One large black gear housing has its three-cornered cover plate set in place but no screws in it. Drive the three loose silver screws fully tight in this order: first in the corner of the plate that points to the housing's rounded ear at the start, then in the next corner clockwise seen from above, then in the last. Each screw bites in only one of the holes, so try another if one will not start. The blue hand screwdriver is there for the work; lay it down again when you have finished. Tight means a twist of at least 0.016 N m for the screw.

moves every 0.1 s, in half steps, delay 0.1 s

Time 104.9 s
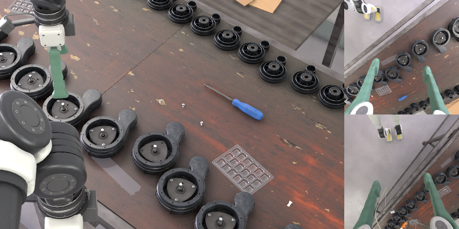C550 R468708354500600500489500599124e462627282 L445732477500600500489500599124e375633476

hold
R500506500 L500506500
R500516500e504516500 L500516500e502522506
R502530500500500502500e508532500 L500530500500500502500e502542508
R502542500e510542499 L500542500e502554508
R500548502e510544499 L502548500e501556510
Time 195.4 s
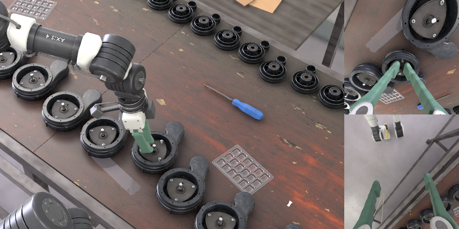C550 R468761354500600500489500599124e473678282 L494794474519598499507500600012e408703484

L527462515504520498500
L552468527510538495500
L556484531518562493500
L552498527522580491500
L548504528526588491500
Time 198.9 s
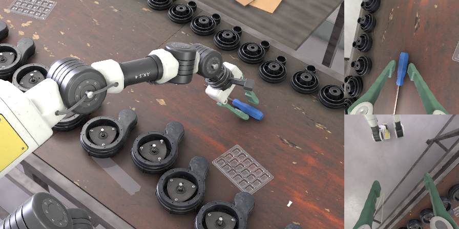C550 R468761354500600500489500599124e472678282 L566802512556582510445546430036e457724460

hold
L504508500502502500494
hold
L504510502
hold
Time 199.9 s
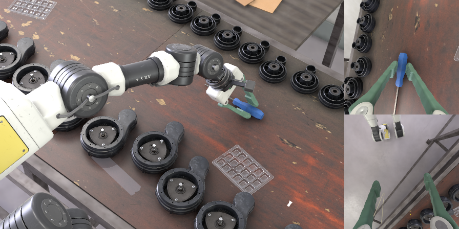C550 R468761354500600500489500599124e472678282 L566803513556582511445547431023e457725459

hold
L492488500
L480472501
L450472501500508500500
L420488500500518502500
L406498499498522500500
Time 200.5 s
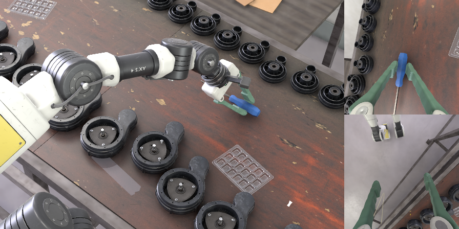C550 R469761354500600500489500599124e472678282 L558799513557582509442547434023e449711465

L404500499498522500500
L404500499498522502500
L404500499498524502500
L404500499498524500500
L408502501498522500500e427480530
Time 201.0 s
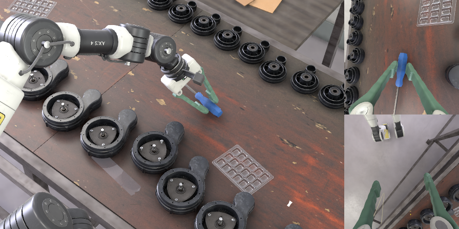C550 R468761354500600500489500599124e473678282 L532799513557582496429547447023e428700475

L428510500500514500500e443488523
L450520501500508502500
L474520501
L492512502
L500506500
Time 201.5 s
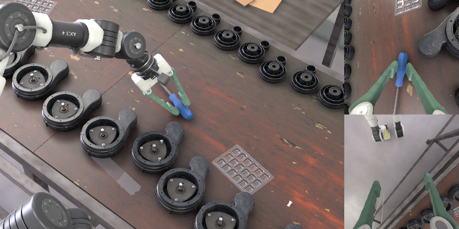C550 R468761354500600500489500599124e473678282 L517802513557582491425547454023e420699478

L500502500
hold
hold
L500500500500500500518
L500498500502498502500
L502496500513492515500
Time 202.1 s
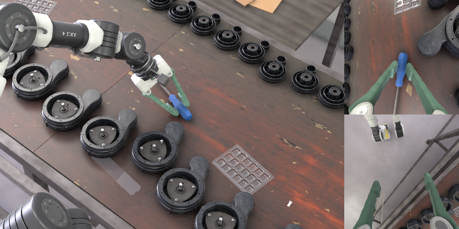C550 R468761354500600500489500599124e473678282 L517802513557582491425547454026e420698478

L502500500526484533500
L500502498534480540500e586452421
L502498502534480538500e582472426
L500498502530484532500e573490436
L502498502526486529500e558510457
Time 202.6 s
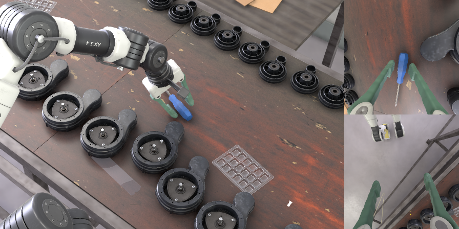C550 R468761354500600500489500599124e472678282 L518802514530593520420536453041e440689460

L502496500523488527500e547528477
L502494500521488525500e541540488
L500496500519488523500e546552490
L500498500519488523500e548566489
L496500500517490519500e540562492
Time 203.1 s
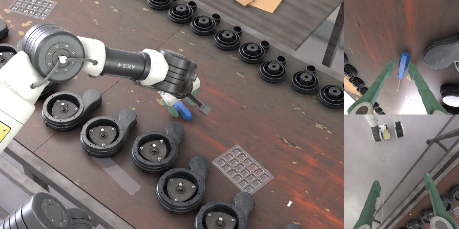C550 R468761354500600500489500599124e473678282 L518801514507592539418528450041e449697457

hold
hold
L498498500
hold
L502504500
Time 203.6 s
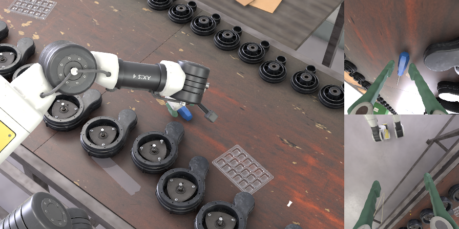C550 R468761354500600500489500599124e472678282 L517801514498589546418525449041e454705456

L504510502e506514502
L504514502e504520506
L500512502e502518508
L500508500
hold
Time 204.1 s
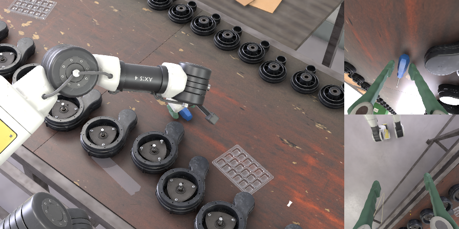C550 R468761354500600500489500599124e472678282 L518803514497589546418524449041e455708457

hold
L500506500500500500493
hold
hold
L502504502500500500500
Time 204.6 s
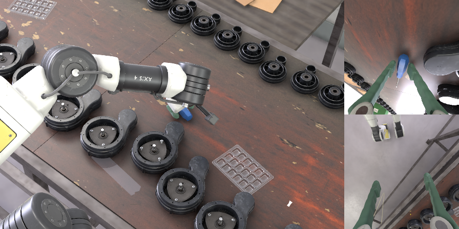C550 R468761354500600500489500599124e473678282 L518803513498589546418524449034e455708457

L500504502500500500466
hold
L500502502
hold
hold
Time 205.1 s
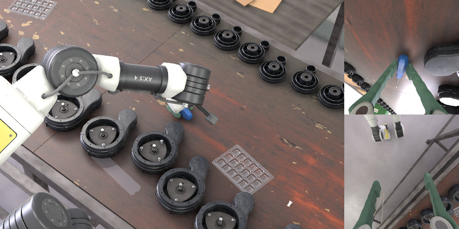C550 R468761354500600500489500599124e472678282 L518803514498589546418524449025e455708457

hold
L500502500
R500492500e498494500 L500494500e504490492
R500480500e496480500 L500480500e503476490
R498466500e492464500 L502462500e498468492
R498454500e488456501 L500450500e496466496
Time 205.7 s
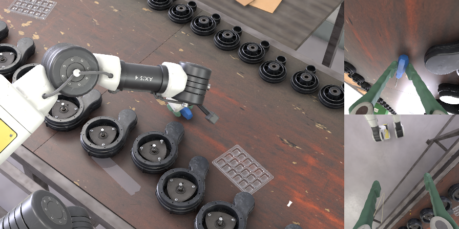C550 R469759354500600500489500599124e472676282 L518802514497589546418524449024e455706456

R498446500500500498500e486454499 L498444500e494464498
R500448500e486454499 L500448500e494466498
R500458500e490458499 L500458500e498472498
R500464500e494462500 L500462500e500476498
R502460500e492460500 L500460500e500474498
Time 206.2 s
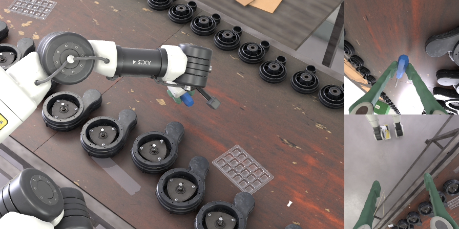C550 R468745354501600500489500599124e468664282 L518787514498589546418525449024e454697455

R502458500e492460498 L500458500e498474498
R500460500e492460498 L500460500e500476498
R500460500e492460500 L500460500e500476498
R500462500e494462500 L500462500e500478498
R500470500500500502500e498466500 L500472500e502482496
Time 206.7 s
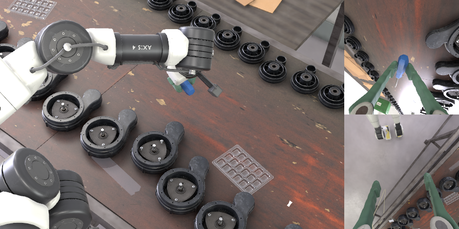C550 R468734354501600500489500599124e466652282 L518776514498589546418525449024e454690454

R502484500e500478500 L500486500e502490498
R502496500e502494500
L498502500
L500498500
hold
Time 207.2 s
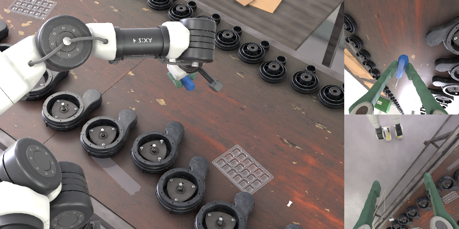C550 R469730354500600500489500599124e466648282 L518773514497589546418524449024e454687454

hold
L494492502503488486500
L490486505504478470500e426470570
L486482503504476462500e412480581
R496498502 L486482503504476460500e412486571
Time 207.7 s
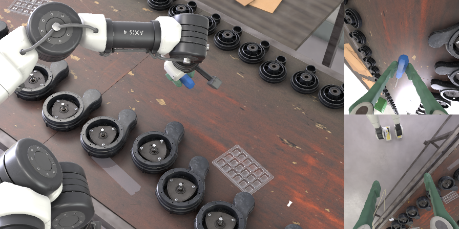C550 R469730354500600500489500599124e466648282 L517771514503588548426534443024e446684461

L486480503501474452500e404494571
R502500500 L486478503497472444500
L482476505495470440500
L480474503493470434500e381520558
L480474501488472431500e373534553
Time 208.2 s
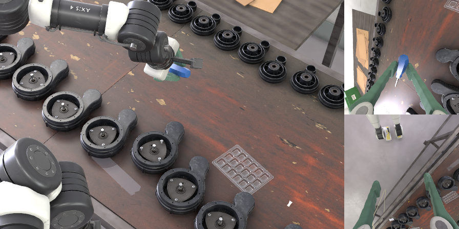C550 R469730354500600500489500599124e466648282 L513766515531579553467561428024e419684481

L480478501482476429500e366554547
L482484503478478429500e366572535
L486492501476482433500e375588525
L488502501475488437500e384604512
Re498502502 L488504505473490441500e396610500
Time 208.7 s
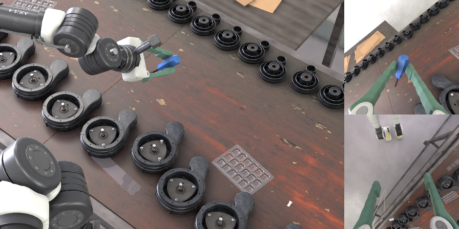C550 R468730354500600500489500599124e466647282 L508760515564556552525549416024e385700492

L494514502469492442500e413620487
L502522496460492434500e425634476
L502524494465494444500e446616473
L500512498485498473500
hold
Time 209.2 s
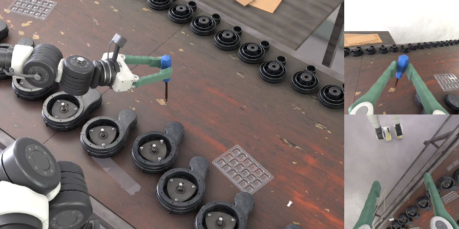C550 R468730355500600500489500599124e466648282 L506764515583531546547502412024e364729488

L500502500
hold
L500502502
L500506502
L500508500
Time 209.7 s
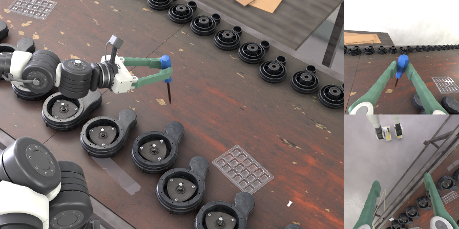C550 R468730354500600500489500599124e466648282 L506765515584530545547500412024e363730488

L500510500
L500512500
L500510500
L500508500500500500500
L500500500
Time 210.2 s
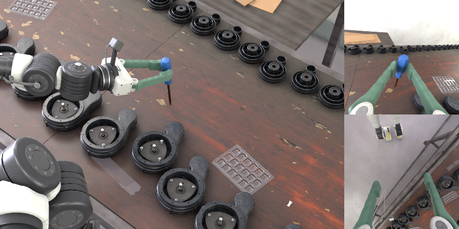C550 R468729354500600500489500599124e466648282 L506766515584529545547500412024e364731488

hold
hold
hold
hold
hold
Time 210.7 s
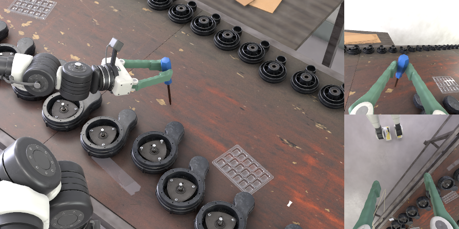C550 R468730354500600500489500599124e466648282 L506766516584529545547500412024e364731488

L500504500493502512500
L498508498485502527500
L496508498484500531500
L496508498484500531500
L496508498484500531500
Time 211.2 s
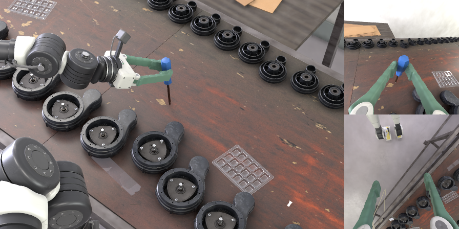C550 R468729354500600500489500599124e466648282 L506767515578548541546500411024e370718491

L494508498484500533500
L492508498484500533500
L492506498484500531500
L494506500484500531500
L496506500484500531500
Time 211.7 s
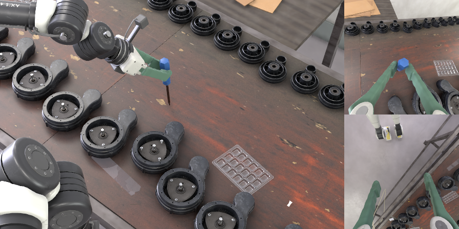C550 R468729354500600500489500599124e466648282 L505767515561572532547500411024e384695491

L496506498486500531500
L496506498486500531500
L498506498484500531500
L498506498484500531500
L498506498484500531500
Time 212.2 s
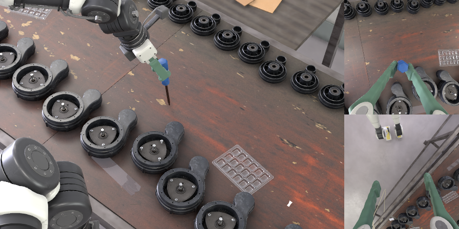C550 R468729354500600500489500599124e466648282 L503768514534592518547500412023e410674482

L498506498486500529500
L500504498491502517500
hold
hold
hold
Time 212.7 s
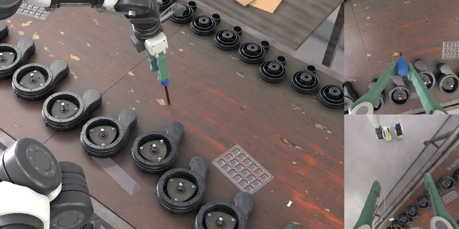C550 R469730354500600500489500599124e466648282 L502768514518598510547500412023e422672475

hold
R502490500e498490500 L504494502e506488494
R500474500e494474500 L506476502e505462488
R500458500500500498500e490460501 L506456500e503442484
R498450500e488454501 L502444498e501436484
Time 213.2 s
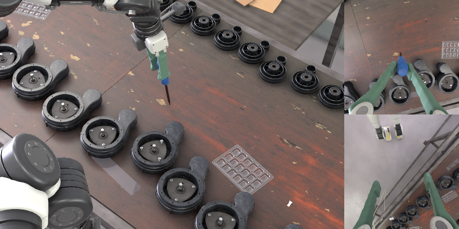C550 R469727355500600500489500599124e465645282 L503766514518598510547500412023e423669474

R498446498e488452501 L500442500e499436484
R500452500e490454499 L502450500500500498500e501442486
R500460502e492458498 L502458500e501448488
R500462502e492460500 L500462502e503452488
R500466500e494462500 L500468500e505456488
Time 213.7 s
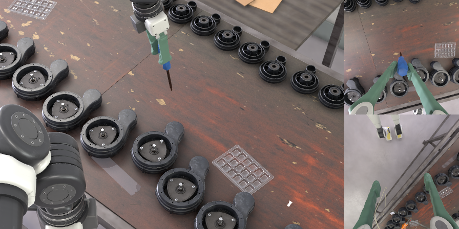C550 R468712355501600500489500599124e462630282 L503750514519598510547499412023e424649469

R500480498500500502500e500470498 L500480500e509464489
R502496498 L498496500500500502500
R502504500 L500504500
L500504500
hold
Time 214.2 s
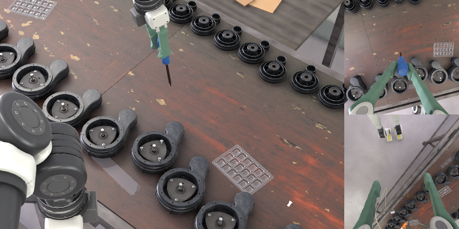C550 R469709354500600500489500599124e462626282 L502748514518598510547500412023e425645467

hold
L499498478494462496500
L502502456488424495500
L503504442484412497500
L503504438484410499500
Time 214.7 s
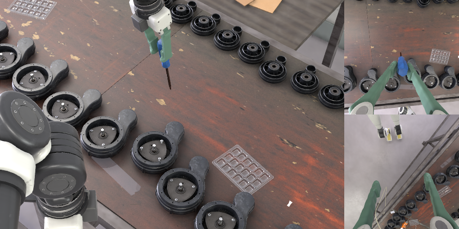C550 R468708354500600500489500599124e462626282 L503747509518598510570495429023e424645468

L506504434486410501500
L510504431486410505500
L512504431488410509500
L515506435493410510500
L517506445495410510500
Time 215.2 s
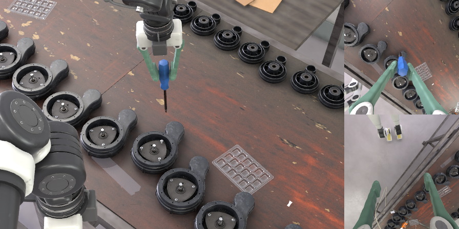C550 R468708354500600500489500599124e462626282 L505749489506599509598493516023e434648463

L516506455497412510500
L510504467500424508500
L507504478502436506500
L505502482502444504500e533534480
L505500488502464502500e522532491
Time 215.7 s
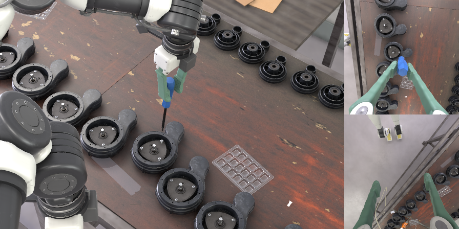C550 R468708354500600500489500599124e462626282 L509750479492599507562499578023e447655454

Le508514498
hold
hold
L498500504504456498500
L498500506510410493500
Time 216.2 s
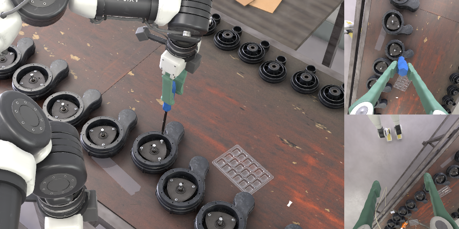C550 R468708354500600500489500599124e462626282 L509751478491599507554499584023e448657453

L498506506510400493500
L496510504508404494500
L494512502508406494500
L494512502510408493500
L492514500510410495500
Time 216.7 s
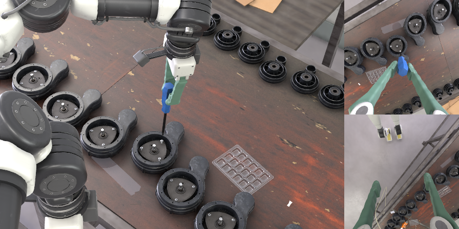C550 R468708354500600500489500599124e462626282 L508753479491599507460490591023e447663456

L494512498508412494500
L494514498508412494500
L494510498506430496500
L498504500504466498500
hold
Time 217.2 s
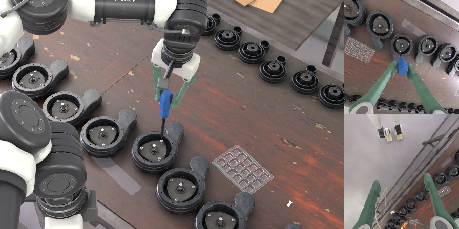C550 R468708354500600500489500599124e462626282 L506756479490599507410488542023e446665458

hold
hold
L500500498
Le498488500
L500502498
L500502498
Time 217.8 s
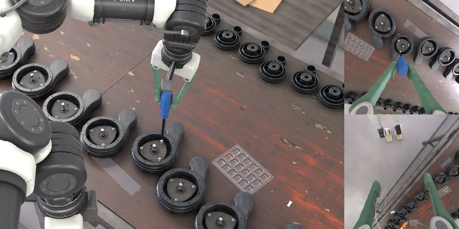C550 R468708355500600500489500599124e462626282 L507756479491599507409488539023e445664458

L502504498e500494500
L500508500e500492498
R500500500
hold
hold
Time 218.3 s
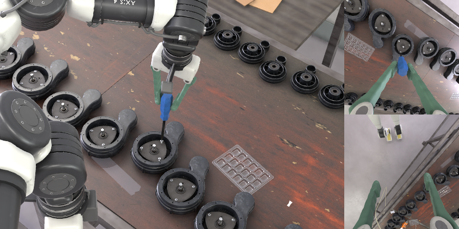C550 R468708354500600500489500599124e462626282 L507758479490599507409488539023e446663458

hold
L500502500
L500504500
hold
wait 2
L500508502498510500500
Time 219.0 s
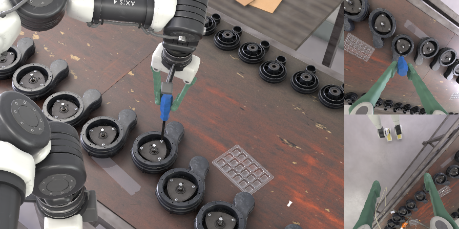C550 R468708354500600500489500599124e462626282 L507758478490599507409488539023e446663458

L500510502498524502500
L502512504496556504500
L504512504492586506500
L506512504490598507500
L506512502490600509500
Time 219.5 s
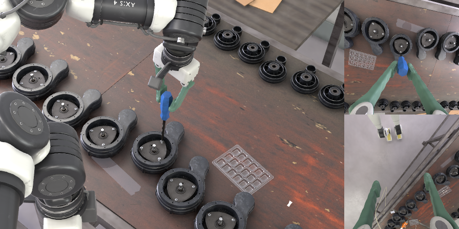C550 R468708354500600500489500599124e462626282 L507758479491599507431488572023e446661457

L506512502492596506500
L504512500492592506500
L502512498492592506500e502502498
L502512494492594506500e500506502
L497512490490598509500e500500500
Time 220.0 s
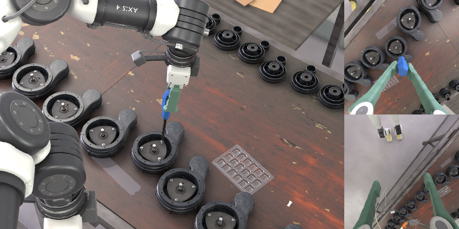C550 R468708354500600500489500599124e462626282 L509758478491599508523495597023e448658453

L495512490490602509500e496494502
L494510492488600509500e494494504
L494510498488598509500e498500502
L496510500490576507500e500500500
L498510500496536504500e500504502
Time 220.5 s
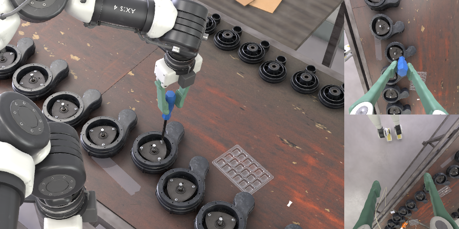C550 R468708354500600500489500599124e462626282 L508758476491599508588504548023e447656454

L498510500e500504502
hold
hold
L496510502494542504500e500504502
L496510502490582507500e500504502
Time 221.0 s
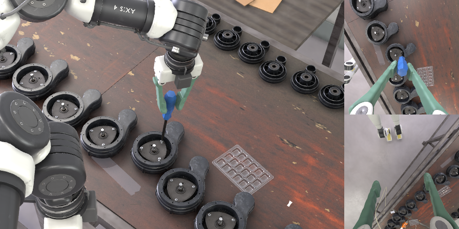C550 R468708354500600500489500599124e462626282 L508758476491599508595506529023e447656453

L494510502490594507500e498498502
L494510502490596507500e496498504
L496510502490598509500e498500502
L496510502492598508500e498498500
L496510504492596506500e498500502
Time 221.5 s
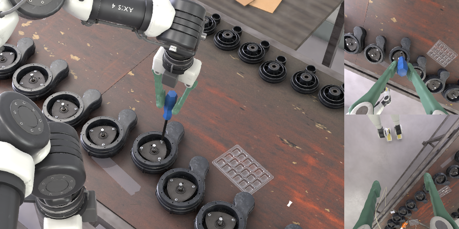C550 R468708354500600500489500599124e462626282 L507758476491599507586511451023e446655454

L496510504490594507500e496500504
L496510506490594507500e500502502
L498510504492594508500e502504500
L498510504492594508500e502508502
L498510506492594506500e502506502
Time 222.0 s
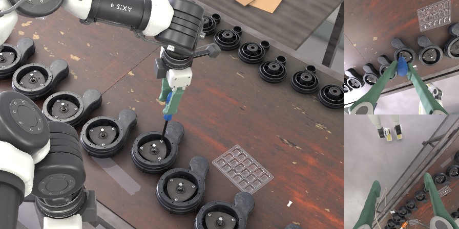C550 R468708354500600500489500599124e462626282 L507758477491599507506508401023e446654454

L500508506490592507500e500504502
L500508506490592507500e500506502
L500508506492592506500e502508502
L502510504492592506500e502508502
L502510504492590506500e502508502
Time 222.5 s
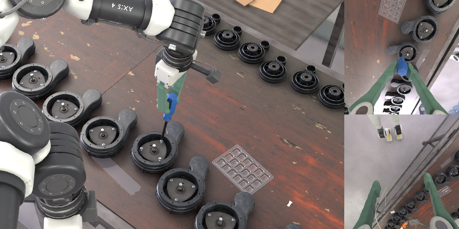C550 R468708354500600500489500599124e462626282 L507758478491599507428498431023e446655454

L502508504492590506500e502510502
L502508504492590506500e500508504
L502506504494580504500e500504502
L502498502496548502500
L500490500500508500500
